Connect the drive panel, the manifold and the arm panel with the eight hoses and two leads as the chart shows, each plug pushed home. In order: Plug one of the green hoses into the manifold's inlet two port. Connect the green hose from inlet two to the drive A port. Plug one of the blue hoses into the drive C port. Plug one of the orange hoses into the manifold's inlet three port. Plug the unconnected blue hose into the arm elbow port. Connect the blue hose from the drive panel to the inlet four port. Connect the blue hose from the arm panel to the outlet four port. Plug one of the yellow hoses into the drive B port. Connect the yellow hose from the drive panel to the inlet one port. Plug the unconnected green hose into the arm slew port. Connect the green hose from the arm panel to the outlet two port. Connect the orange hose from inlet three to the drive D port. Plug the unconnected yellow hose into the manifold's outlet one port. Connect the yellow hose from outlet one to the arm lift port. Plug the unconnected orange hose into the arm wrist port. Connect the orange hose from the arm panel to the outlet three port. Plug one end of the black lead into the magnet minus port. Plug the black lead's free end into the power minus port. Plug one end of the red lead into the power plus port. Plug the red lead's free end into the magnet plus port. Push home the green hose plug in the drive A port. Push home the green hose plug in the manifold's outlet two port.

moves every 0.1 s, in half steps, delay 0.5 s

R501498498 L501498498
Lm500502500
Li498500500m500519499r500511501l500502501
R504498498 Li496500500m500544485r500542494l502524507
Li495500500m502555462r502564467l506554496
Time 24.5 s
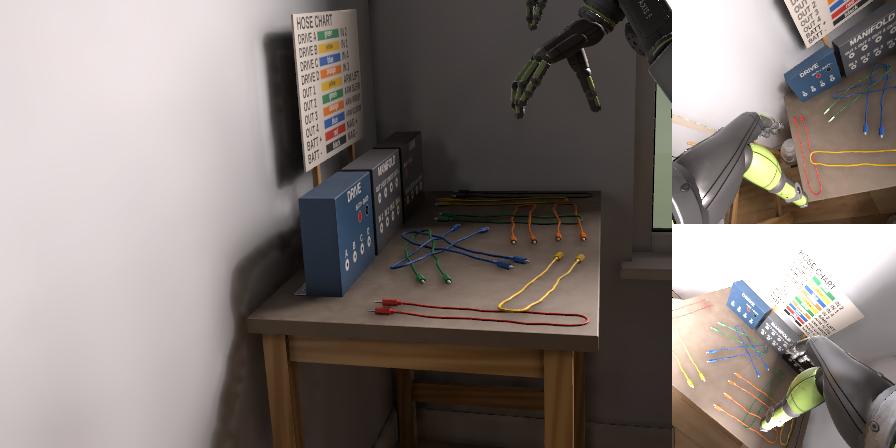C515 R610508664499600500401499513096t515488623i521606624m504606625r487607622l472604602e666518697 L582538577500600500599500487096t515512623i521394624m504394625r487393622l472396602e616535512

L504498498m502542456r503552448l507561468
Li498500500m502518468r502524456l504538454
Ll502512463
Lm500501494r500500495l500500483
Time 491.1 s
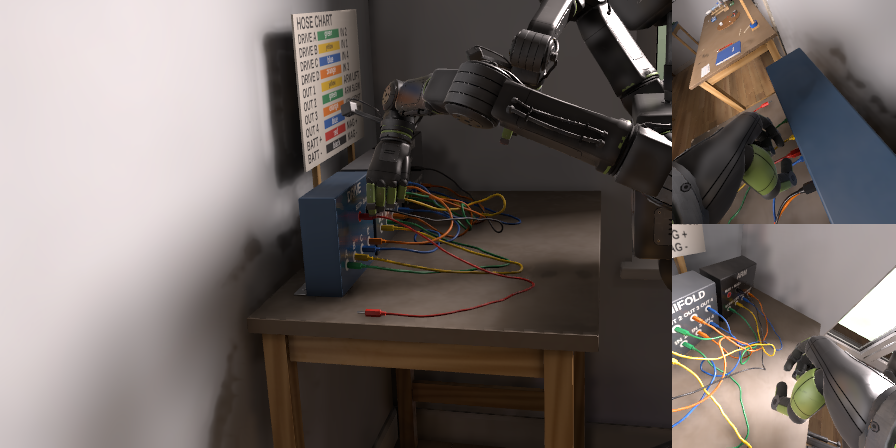C515 R577565650477597507531500595009t518530606i518564608m507543574r490540566l478539559e621496679 L511588629486597520527485595009t518470607i518436607m506456572r490460562l478460556e552530574

Ll500501501
hold
hold
L500498481t500503500i500497500
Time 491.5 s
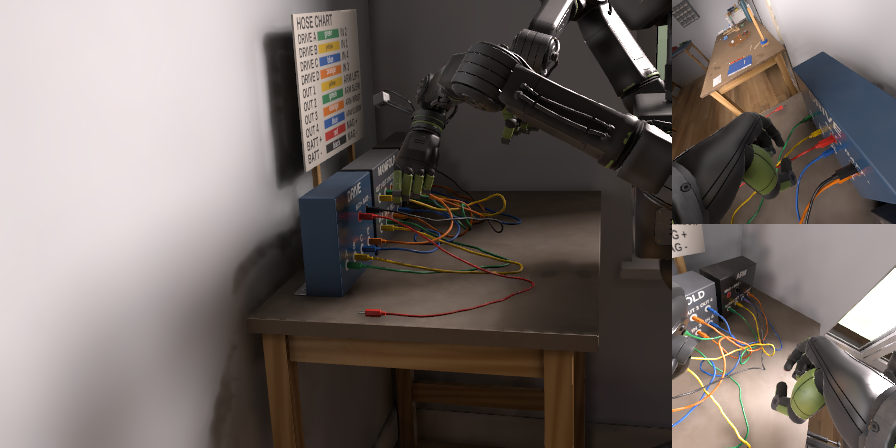C515 R577565650477597507531500595009t518530606i518564608m507543574r490540566l478539559e621496679 L522585626480597512531495595009t518470607i518436607m506457574r490460565l478460558e554524572

L496498460500498500500
L491498429497496501500
L487500404496496500500
L486500390497496498500e499476411
L485500384497494498500e506474408
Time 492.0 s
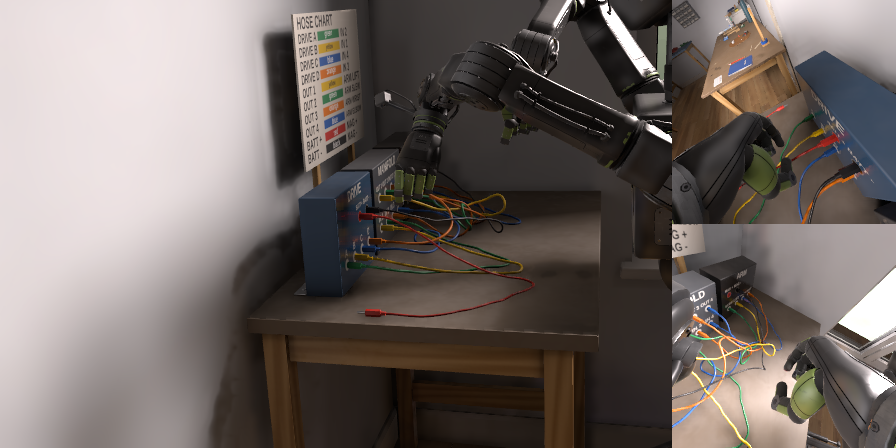C515 R577565650477597507531500595009t518530606i518564608m507543574r490540566l478539559e621496679 L522585625480597512531495595009t518470607i518436607m506457574r490460566l478461560e554524572

L486500385497494498500e505488405
L486504390496494500500e505500410
L488518407496496500500
L490532427497496498500
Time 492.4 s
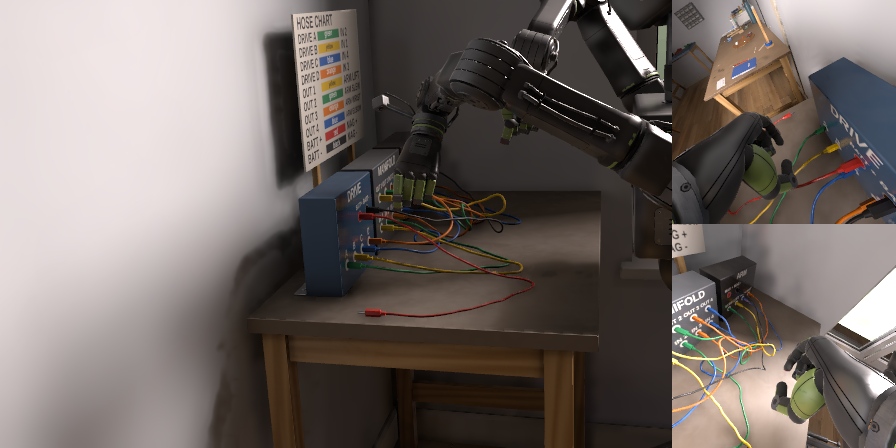C515 R577565650477597507531500595009t518530606i518564608m507543574r490540566l478539559e621496679 L520585611480597510529496596013t518473607i518433607m506456574r490460566l478461560e552522559

L495550450
L498562468497498501500
L500566477e482540487
L499562478e484538488
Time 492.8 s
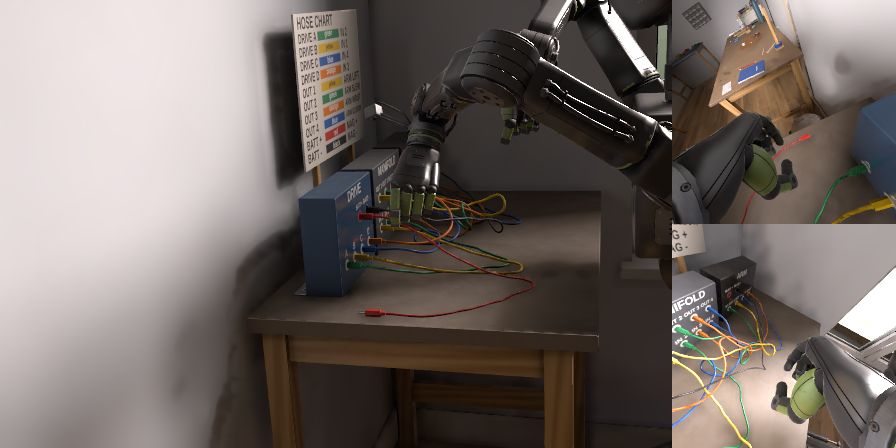C515 R577565650477597507531500595009t518530606i518564608m507543574r490540566l478539559e621496679 L517586586481598507525498597013t518473607i518433608m506456574r490460566l478461560e553519539

L500546484
L501528491
L502512497
L503502499
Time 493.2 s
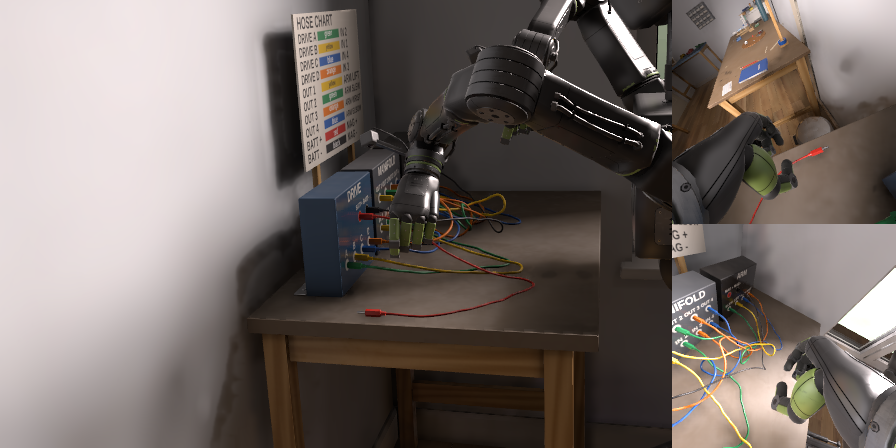C515 R577565650477597508531500595009t518530606i518564608m507543574r490540566l478539559e621496679 L515596574481598505523499597013t518473607i518433608m506456574r490460566l478461560e552524530

hold
hold
hold
L488506505500502500500
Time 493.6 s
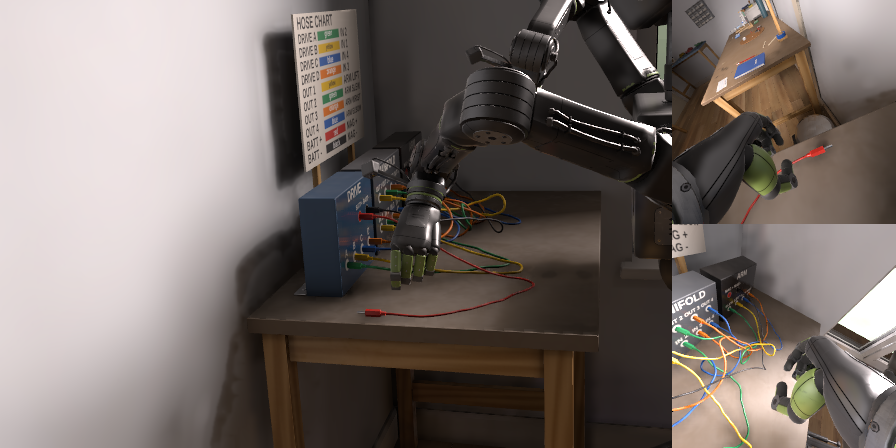C515 R577565650477597508531500595009t518530606i518564608m507543574r490540566l478539559e621496679 L515607570481598505523500597013t518473607i518433608m506456574r490460566l478461560e549530528

L474518508500506500500
L463532511498510499500
L458538512500510500500
L468538511500508500500e486534512
L484532507e487538502
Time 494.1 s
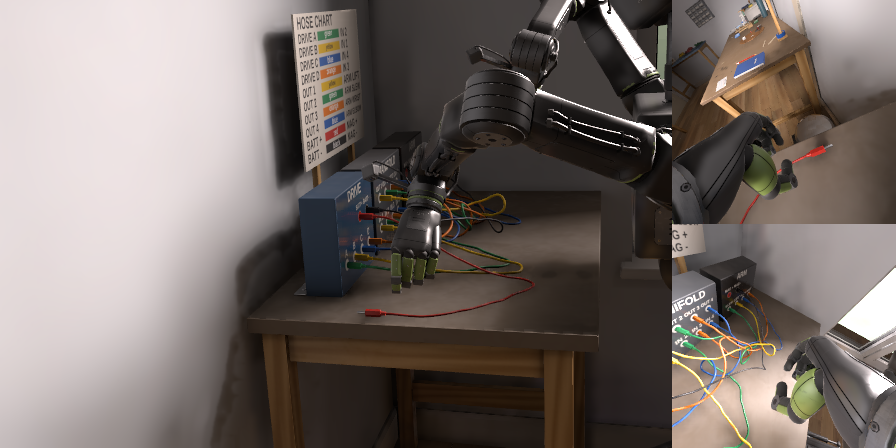C515 R577565650477597508531500595009t518530606i518564608m507543574r490540566l478539559e621496679 L515608570481598505523500597013t518473607i518433608m506456574r490460566l478461560e549531527

L496524502
L501514498
L503506499
hold
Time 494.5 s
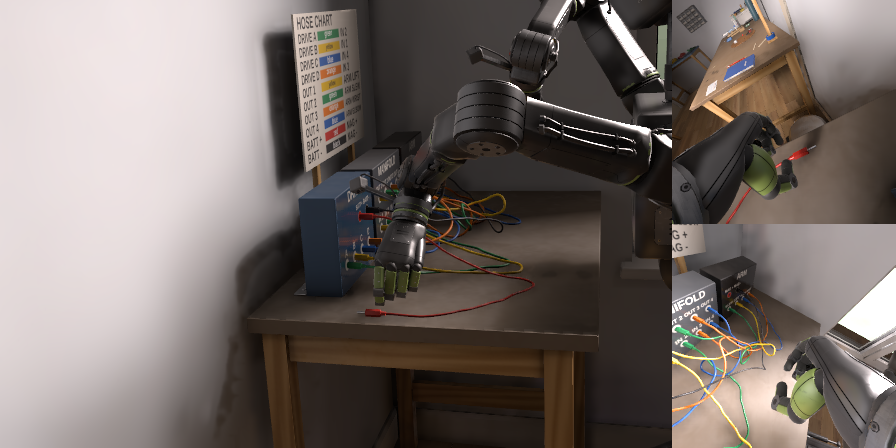C515 R577565650477597508531500595009t518530606i518564608m507543574r490540566l478539559e621496679 L507614572482598505529500596013t518473607i518433608m506456574r490460566l478461560e546535531

hold
L502498501
Lt500495500i500505500
hold
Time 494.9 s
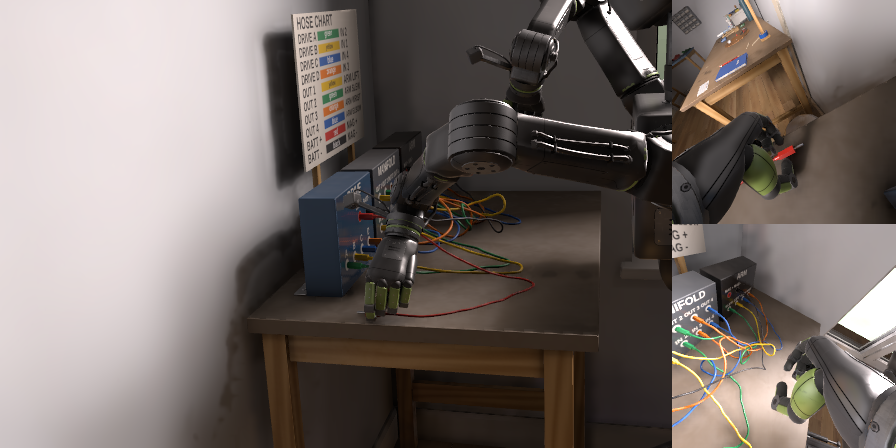C515 R577565650477597508531500595009t518530606i518564608m507543574r490540566l478539559e621496679 L505620573482598506530500595013t518473607i518433608m506456574r490460566l478461560e544541531

Li500505500
Li501505500
Lt500499500i501505500
Lt500499500i501505500
Lt500497500i500505500
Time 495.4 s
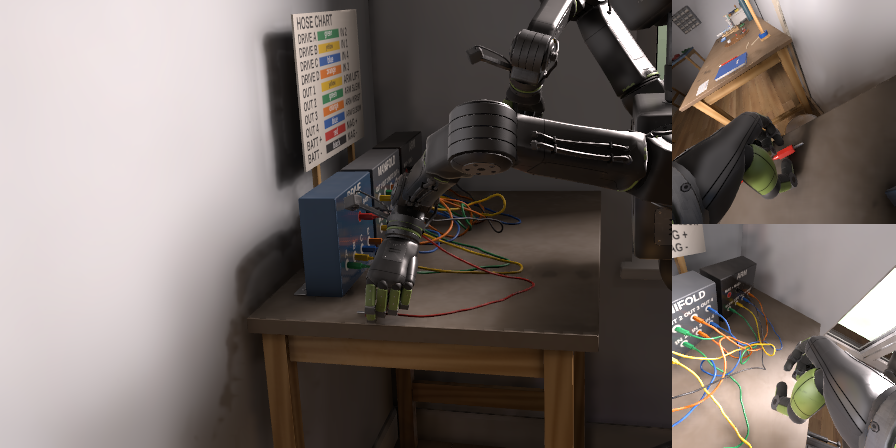C515 R577565650477597508531500595009t518530606i518564608m507543574r490540566l478539559e621496679 L505621573482598506530500595010t518470607i518435608m506456574r490460566l478461560e544541531

Lt500500499i500501500
Lt501495497i501505497m500500499r500500499l501500499
Lt501490494i502510493m500500497r500500497l501500497
Lt502485492i503514491
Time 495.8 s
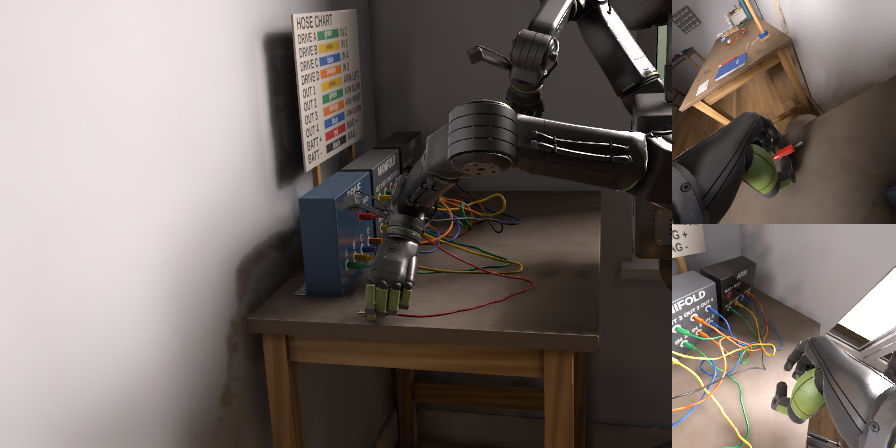C515 R577565650477597508531500595009t518530606i518564608m507543574r490540566l478539559e621496679 L505621573482598506530500595004t518467607i519441608m506456574r490460566l478461560e544541531

Lt501487493m500500497r500500497
Lt501486493i503514492m500500497r500500497l501499497
Lm500500497
Lm500500497r500500497
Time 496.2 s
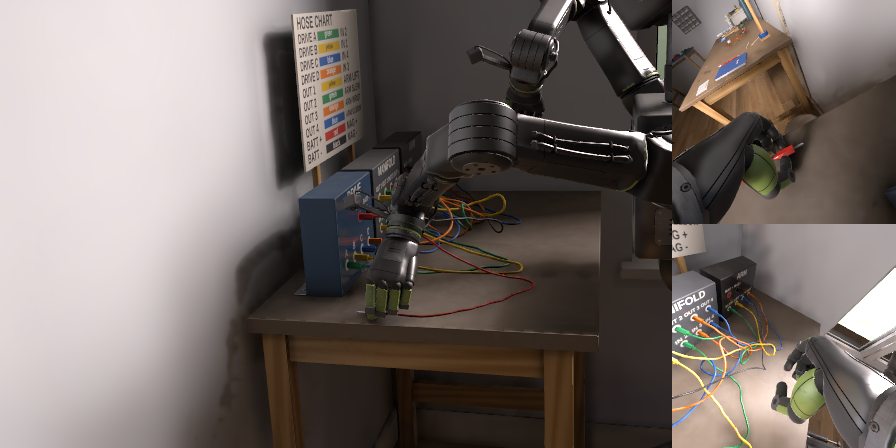C515 R577565650477597508531500595009t518530606i518564608m507543574r490540566l478539559e621496679 L505621573482598506530500595002t518466606i519443608m506456573r490460566l479461559e544541531

R501498503 L502496501m500500497r500499497l500500498
R490498508 L502492501
R478500517 L502486501m500500497r500499497l500500498
R457500533 L503474502500502500500
